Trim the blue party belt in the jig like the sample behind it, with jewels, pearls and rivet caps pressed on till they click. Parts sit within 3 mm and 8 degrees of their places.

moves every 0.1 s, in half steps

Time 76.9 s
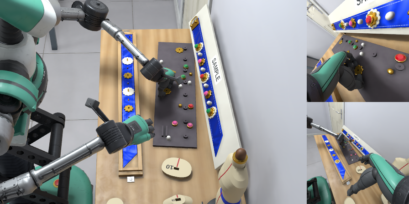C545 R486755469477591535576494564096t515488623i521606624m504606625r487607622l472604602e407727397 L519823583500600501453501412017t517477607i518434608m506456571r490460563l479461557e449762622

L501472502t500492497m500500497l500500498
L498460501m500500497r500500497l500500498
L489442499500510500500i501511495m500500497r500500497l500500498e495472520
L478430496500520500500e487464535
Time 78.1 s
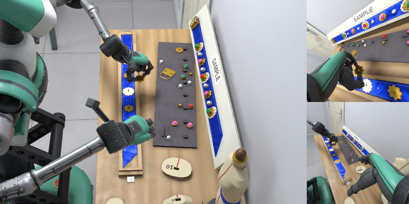C545 R486755469477591535576494564096t515488623i521606624m504606625r487607622l472604602e407727397 L491804580501600500415501447017t517477608i517434608m506455563r490458556l478458551e430750643

L444508493501522502500
L461514494499514502500
L481516497498508501500
L496518501
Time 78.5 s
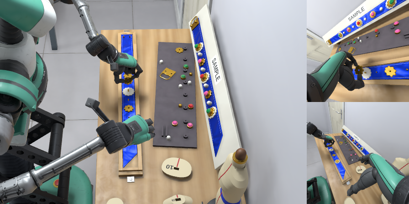C545 R486755469477591535576494564096t515488623i521606624m504606625r487607622l472604602e407727397 L482806578501600500409500458017t517477608i517434608m506455563r490457556l478458551e423749646

L500518500501500502500
L500514500
hold
hold
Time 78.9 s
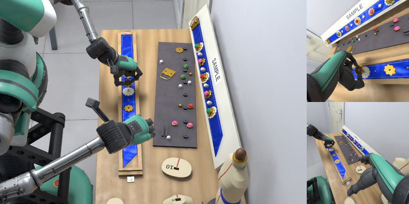C545 R486755469477591535576494564096t515488623i521606624m504606625r487607622l472604602e407727397 L482809579500600500409500458017t517477608i517434608m506455563r490457556l478458551e423750646

L500500500
hold
L500502500
L501516502
L501530502
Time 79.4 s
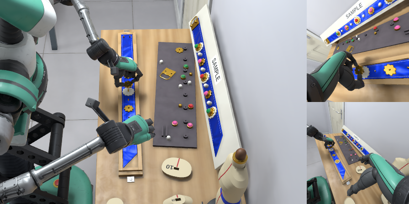C545 R486755469477591535576494564096t515488623i521606624m504606625r487607622l472604602e407727397 L482812579500600500409500458017t517477608i517434608m506455563r490457556l478458551e423751646

L501532502
L500524500
L498518501
L498514501
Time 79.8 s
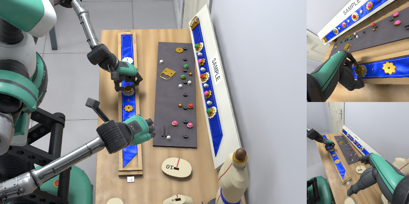C545 R486755469477591535576494564096t515488623i521606624m504606625r487607622l472604602e407727397 L482817579500600500409500458017t517477608i517434608m506455563r490457556l478458551e423753645

hold
Lt499492496i502511496
hold
hold
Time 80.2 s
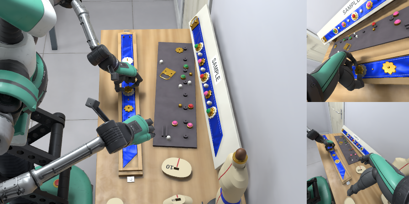C545 R486755469477591535576494564096t515488623i521606624m504606625r487607622l472604602e407727397 L482818579500600500409500458017t517476608i518434609m506455563r490457556l478458551e423753645

L500504500
L500508500
L500508500
L500508500
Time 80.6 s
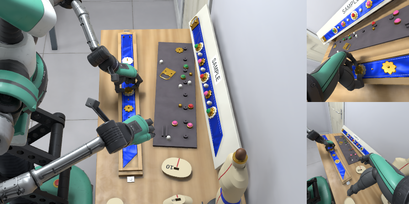C545 R486755469477591535576494564096t515488623i521606624m504606625r487607622l472604602e407727397 L482819579500600500409500458017t517476608i518434609m506455563r490457556l478458551e423753645

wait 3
Lt500496498i501506498
Lt500501500i500501500
Li500499500
Lt500502500i500498500
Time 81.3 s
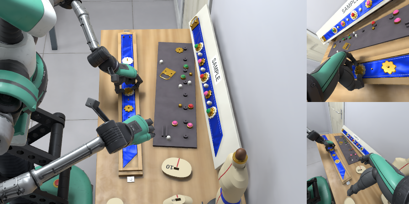C545 R486755469477591535576494564096t515488623i521606624m504606625r487607622l472604602e407727397 L482819579500600500409500458017t517477608i518434609m506455563r490457556l478458551e423754645

Lt500503500i500497500
Lt499504500i499495500m500500501r500501501l500500501
Lt499507500i499491499m500501505r500502504
Lt499504499m500502507r500501503l501502505
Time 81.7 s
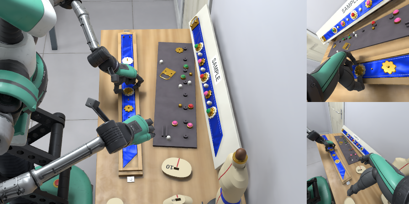C545 R486755469477591535576494564096t515488623i521606624m504606625r487607622l472604602e407727397 L482820579500600500409500458027t516483608i517426608m506456566r490459558l478459552e423754645

Lt500501499m500502507r500501506l500501503
Lm500500506r500501505
Lm500499504r500500504l501502503
Lm500499503r500500502l501502503
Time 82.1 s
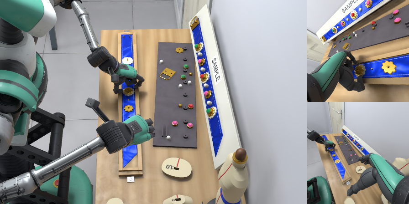C545 R486755469477591535576494564096t515488623i521606624m504606625r487607622l472604602e407727397 L482820579500600500409500458028t516483607i517423608m506457573r490459564l479461557e423754645

Lr500500502l501501503
hold
L500492500
L500480500r500500501l500500501
L504464505500498500500
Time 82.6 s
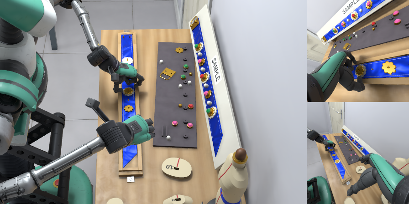C545 R486755469477591535576494564096t515488623i521606624m504606625r487607622l472604602e407727397 L482818579500600500409500458028t516483607i517423608m506456574r490459566l479461559e423753645

L513448515500492500500e502474508
L527448536500486500500
L546460562500480500500
L560476579500476500500
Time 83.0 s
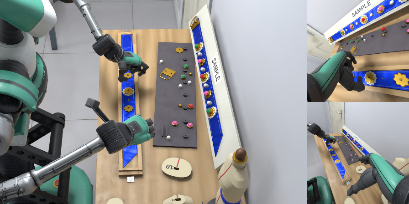C545 R486755469477591535576494564096t515488623i521606624m504606625r487607622l472604602e407727397 L488808586500600500414500449028t516483607i517423608m506456574r490459566l479461559e422748647

L564490586500474500500
L564498586500472500500
L564498586502470499500
L566498585501470498500
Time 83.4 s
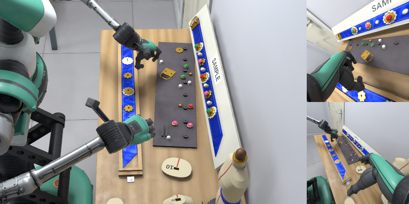C545 R486755469477591535576494564096t515488623i521606624m504606625r487607622l472604602e407727397 L502807605499600500426500433028t516483607i517423608m506456574r490459566l479461559e422746647

L566500585501470498500
L566498585500470500500e530500487
L564498586500470500500e532496487
L563500584501472498500
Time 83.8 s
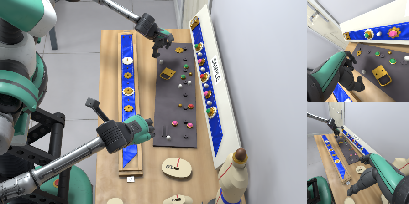C545 R486755469478591535576494564096t515488623i521606624m504606625r487607622l472604602e407727397 L516807623499600500443499418028t516483607i517423608m506456574r490459566l479461559e428746645

L563502584501474498500
L562504580502476499500
L556512574502478499500
L543522556502484499500
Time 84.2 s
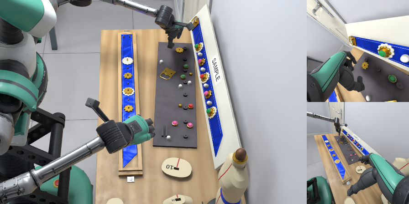C545 R486755469478591535576494564096t515488623i521606624m504606625r487607622l472604602e407727397 L530808640499600500459500409028t516483607i517423608m506456574r490459566l479461559e437748639

L526530534501490498500
L513526515501494498500
L504514505
hold
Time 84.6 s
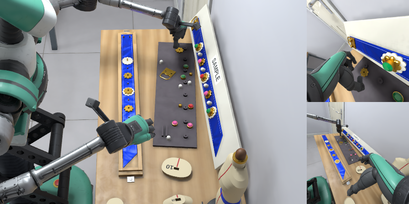C545 R486755469477591535576494564096t515488623i521606624m504606625r487607622l472604602e407727397 L534813645500600500464500407028t516483607i517423608m506456574r490459566l479461559e440751636

hold
hold
L500522500
L500542500500498500500
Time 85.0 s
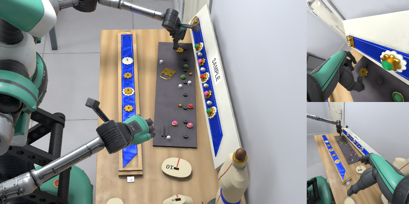C545 R486755469477591535576494564096t515488623i521606624m504606625r487607622l472604602e407727397 L534816645500600501464501407028t516483607i517423608m506456574r490459566l479461559e441751636

L501546498
L502536499
L500526500
L498516501
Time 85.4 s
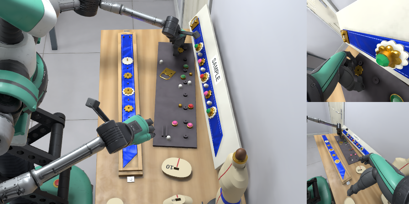C545 R486755469477591535576494564096t515488623i521606624m504606625r487607622l472604602e407727397 L534823645500600501464501407028t516483607i517423608m506456574r490459566l479461559e442754633

L498508501
hold
Li499500500
Li499501500
Lt501497500i500503500
Lt501495500i501505500
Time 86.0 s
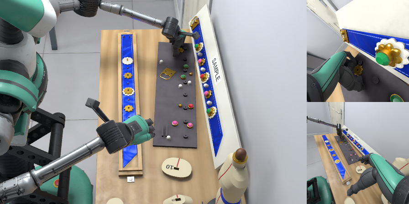C545 R486755469477591535576494564096t515488623i521606624m504606625r487607622l472604602e407727397 L534824645500600501464501407026t516482607i516424607m506456574r490459566l479461559e442755633

Lt501495500
L499502498i500505500
Lt500498500i500505501
hold
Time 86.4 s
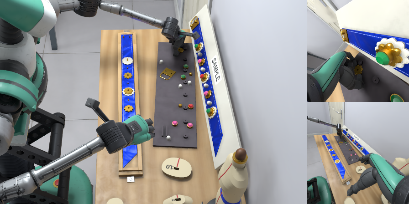C545 R486755469477591535576494564096t515488623i521606624m504606625r487607622l472604602e407727397 L534824645500600501465501407019t517477607i517430608m506456574r490459566l479461559e442755633

Lt500504500i501505500
Li501505500
Li501505500
Li500505500
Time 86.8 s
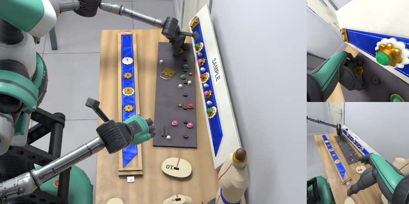C545 R486755469477591535576494564096t515488623i521606624m504606625r487607622l472604602e407727397 L534824645500600501465501406020t517481607i518434608m506456574r490459566l479461559e442755633

Li500505500
Li500505500
Lt500496499i500502499r500500499
Lt500494499i500502499m500500497r500500497l500499498
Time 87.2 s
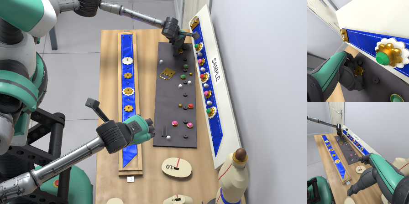C545 R486755469477591535576494564096t515488623i521606624m504606625r487607622l472604602e407727397 L534824645500600501464501407019t517480607i518437608m506456574r490459566l479461559e442755633

Lt500495499
L501494502i501504498m500500497r500500497l501500497
L501486504i501506498m500500497r500500497l501499498
L502472501t500497498i501507497m500500497l501499498e500482506
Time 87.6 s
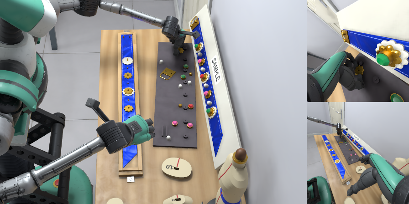C545 R486755469477591535576494564096t515488623i521606624m504606625r487607622l472604602e407727397 L534822645500600500464500407017t517478607i518435608m507456570r490459562l479460556e442754634

L498458499t500494498i502509497m500500497r500500497l500499498
L488438495
L474428491t500493497i502510495m500500497r500499498l500500498
L451432481i501512494r500499498l500499498
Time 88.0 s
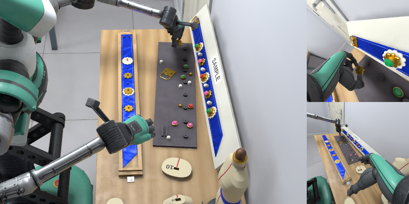C545 R486755469477591535576494564096t515488623i521606624m504606625r487607622l472604602e407727397 L530809643501600501465501407016t517477608i518434609m507456566r490459559l479460554e438749638

L427450471
L411472465t500492496m500499498r500499498l500499498
L404490463
L404498461
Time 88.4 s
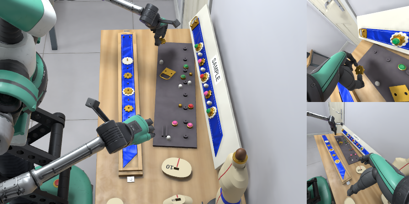C545 R486755469477591535576494564096t515488623i521606624m504606625r487607622l472604602e407727397 L511804636501600501465501407017t517477608i517435609m507455564r490458557l478458552e425746646

L404500461499498502500m500499499r499499499
L403502459
L404502461
L411502463
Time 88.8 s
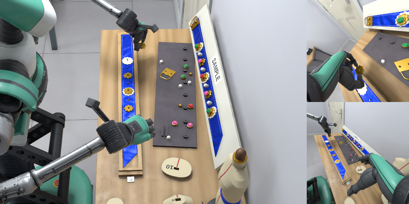C545 R486755469477591535576494564096t515488623i521606624m504606625r487607622l472604602e407727397 L491804628501600500465500406017t517477608i517435609m506454563r490457556l478458551e412742651

L420504468
L442510477
L462514484
L481518491
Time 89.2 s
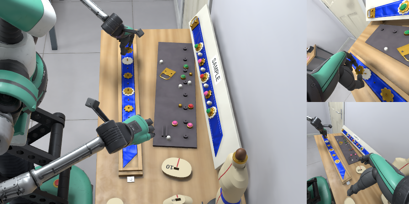C545 R486755469477591535576494564096t515488623i521606624m504606625r487607622l472604602e407727397 L479806623500600500465500406017t517477608i517435609m506454563r490457556l478458551e406739653

L493520498
L498518501
L501514502
L500506500500498500500
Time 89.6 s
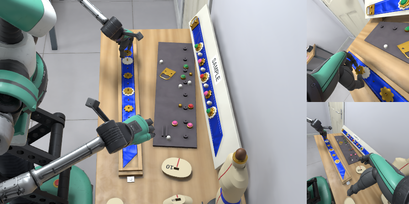C545 R486755469477591535576494564096t515488623i521606624m504606625r487607622l472604602e407727397 L479810623500600500466500406017t517477608i517435609m506454563r490457556l478458551e406740653

hold
hold
L500500500
L501502502499500498500
L497514503496500487500
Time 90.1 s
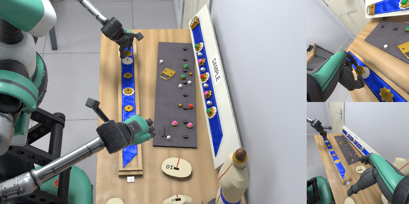C545 R486755469477591535576494564096t515488623i521606624m504606625r487607622l472604602e407727397 L479810623502600499466500406017t517477608i517435609m506454563r490457556l478458551e406740653

L495526504492500479500
L495528504493500483500
L496524501
L500520500
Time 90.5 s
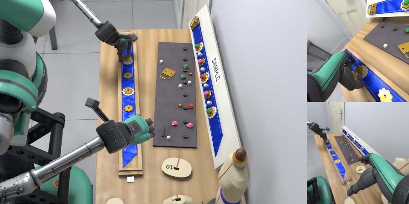C545 R486755469477591535576494564096t515488623i521606624m504606625r487607622l472604602e407727397 L478816624511599495466499406017t517477608i517435609m506454563r490457556l478458551e402738653

L502516499
hold
hold
hold
hold
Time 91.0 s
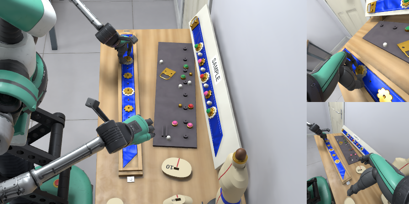C545 R486755469477591535576494564096t515488623i521606624m504606625r487607622l472604602e407727397 L479818624511599495466499406017t517477608i517435609m506454563r490457556l478458551e403739653

L500504500
L500508500
L500508500
L500506500t499492496
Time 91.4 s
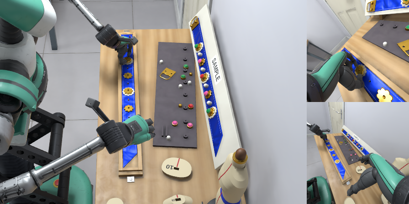C545 R486755469477591535576494564096t515488623i521606624m504606625r487607622l472604602e407727397 L479819624511599495466499406017t517477608i517435609m506454563r490457556l478458551e403740653

L500504500
hold
hold
Lt499494497i502510495
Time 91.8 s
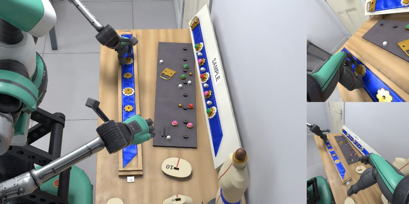C545 R486755469477591535576494564096t515488623i521606624m504606625r487607622l472604602e407727397 L479819624511599495466499406017t517477608i517435609m506454563r490457556l478458551e403740653

Lt500498499i501503499
Lt500501500i500499500
Lt500502500
Lt500503500i500498500
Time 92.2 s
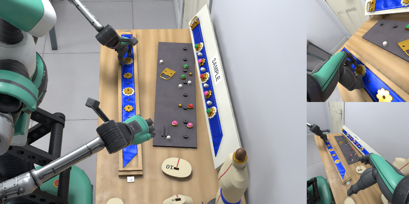C545 R486755469477591535576494564096t515488623i521606624m504606625r487607622l472604602e407727397 L479819624511599495466499406019t516478608i517434609m506454563r490457556l478458551e403740653

Lt500505499i499493499m500501503r500501502l500501501
Lt500502499m500502507r501503504l501503503
Lt500499499m500502508r500502506l501502505
Lm500500506r500500504
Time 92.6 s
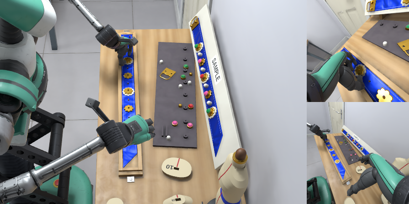C545 R486755469477591535576494564096t515488623i521606624m504606625r487607622l472604602e407727397 L479819624511599495466499406023t517480607i516427608m507457571r490460561l479461555e403740653

Lm500500504r500500503l500500502
Lr500500502l500500502
Lm500500502r500500502
L498498501r500500502l500500502
L498488501r500500502
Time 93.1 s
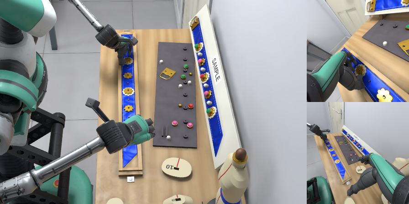C545 R486755469477591535576494564096t515488623i521606624m504606625r487607622l472604602e407727397 L478819624511599495466499406022t517479607i516427608m506456574r490459565l478461558e403740653

L502474499500502500500l501500502
L516460500502510499500
L532454501502520501500
L548464501504528505500
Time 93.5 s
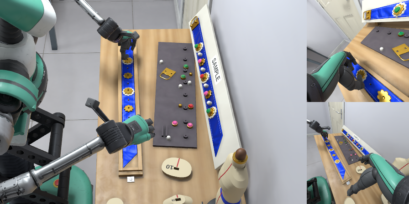C545 R486755469477591535576494564096t515488623i521606624m504606625r487607622l472604602e407727397 L483811624510599495457500410022t517479607i516427608m506456574r490459566l479461560e402738653

L563478503504532505500
L569490501504534505500
L567496502504536505500e530508496
L565498501505536505500
